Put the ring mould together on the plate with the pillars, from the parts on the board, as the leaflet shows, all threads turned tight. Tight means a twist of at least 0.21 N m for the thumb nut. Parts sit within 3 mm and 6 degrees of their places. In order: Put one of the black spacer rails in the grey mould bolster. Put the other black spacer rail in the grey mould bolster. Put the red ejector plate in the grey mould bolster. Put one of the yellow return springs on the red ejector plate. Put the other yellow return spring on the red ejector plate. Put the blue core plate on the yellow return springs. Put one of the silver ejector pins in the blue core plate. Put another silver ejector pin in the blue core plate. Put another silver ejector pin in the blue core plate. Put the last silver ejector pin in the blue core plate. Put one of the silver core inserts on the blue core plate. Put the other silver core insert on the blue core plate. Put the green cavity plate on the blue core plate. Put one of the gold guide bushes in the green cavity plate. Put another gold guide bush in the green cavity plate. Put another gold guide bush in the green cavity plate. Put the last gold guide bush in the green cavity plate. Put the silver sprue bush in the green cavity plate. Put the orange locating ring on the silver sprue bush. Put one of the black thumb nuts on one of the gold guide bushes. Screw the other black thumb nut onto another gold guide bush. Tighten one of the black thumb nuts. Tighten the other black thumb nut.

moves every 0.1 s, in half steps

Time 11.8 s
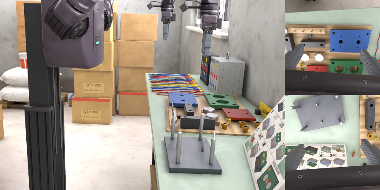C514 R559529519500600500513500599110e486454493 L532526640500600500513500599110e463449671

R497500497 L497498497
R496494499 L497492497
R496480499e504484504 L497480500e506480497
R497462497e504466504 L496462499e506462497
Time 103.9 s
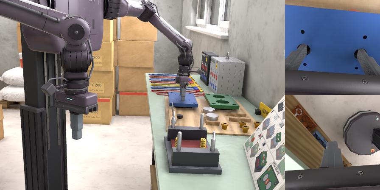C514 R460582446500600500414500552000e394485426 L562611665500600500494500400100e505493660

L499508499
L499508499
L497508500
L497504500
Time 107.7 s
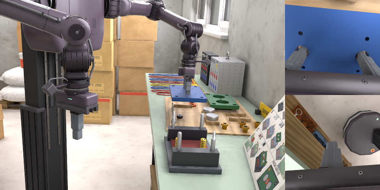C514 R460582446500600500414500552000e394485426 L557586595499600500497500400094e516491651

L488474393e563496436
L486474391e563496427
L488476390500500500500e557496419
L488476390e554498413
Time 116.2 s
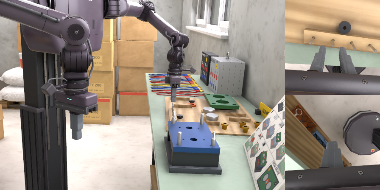C514 R460582446500600500414500552000e394486426 L543599609500600499499499400027e504493660

L499498499
hold
hold
L499518501
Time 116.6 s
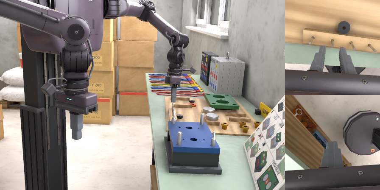C514 R460582446500600500414500552000e394486426 L543599609500600499499499400027e504493660

L500534500
L499534499
L497524500
hold
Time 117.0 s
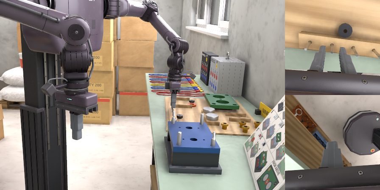C514 R460582446500600500414500552000e394486426 L543606608500600499499499400027e508493658

hold
L499498501501500499474
hold
L497500500500500500500
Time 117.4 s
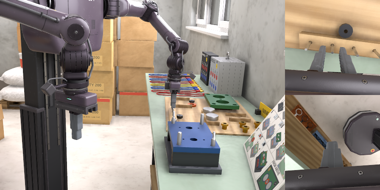C514 R460582446500600500414500552000e394486426 L543606608500600500499500400027e508493658

hold
hold
hold
hold
hold
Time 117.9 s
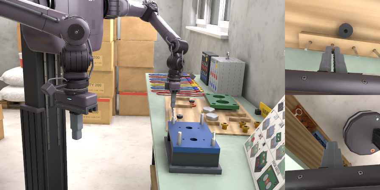C514 R460582446500600500414500552000e394486426 L543606608500600500499500400005e508493658

L500464500
L499430499
L500422486
L501428467500498500500
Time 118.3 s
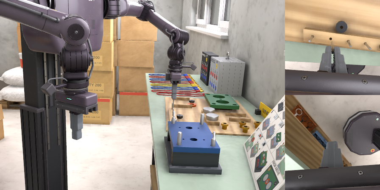C514 R460582446500600500414500552000e394486426 L544595607500600499499499400005e503493661

L509440433501496501500
L516452401501494501500
L517462382500494500500
L519468378500494500500
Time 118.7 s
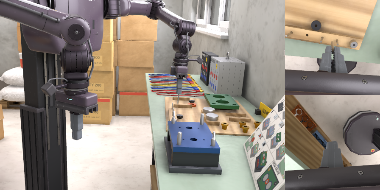C514 R460582445500600500414500552000e394486426 L547583585500600500504500400005e517490650

L517472377500494500500
L516474378499494499500
L516478378499492499500
L516484375499492501500e554470376
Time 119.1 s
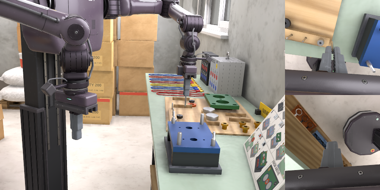C514 R460582446500600500414500552000e394486426 L551579561500600500508500400005e532488629

L519488375499494501500e542456365
L523488377499494499500e528470371
L517496382499494499500e517498377
L514504388499494499500e507510384
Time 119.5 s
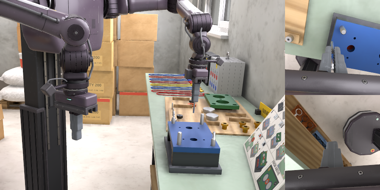C514 R460582445500600500414500552000e394485426 L556577530499600500514500401005e539482601

L512516408499496499500e499512398
L511524432499496499500e495518419
L505528463
L501528487
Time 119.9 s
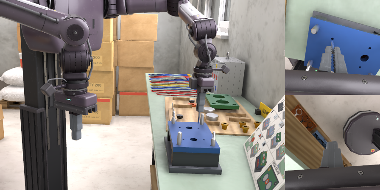C514 R460582445501600500414500552000e394485426 L557583517500600500516500401005e538485584

L500518500
hold
hold
L499498504
hold
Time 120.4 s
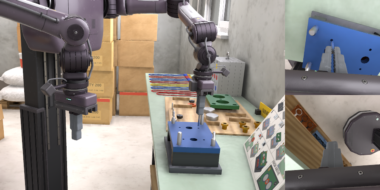C514 R460582445500600500414500552000e394485426 L558584517500600500516500401005e538486583

hold
L500498506
L499498507
hold
hold
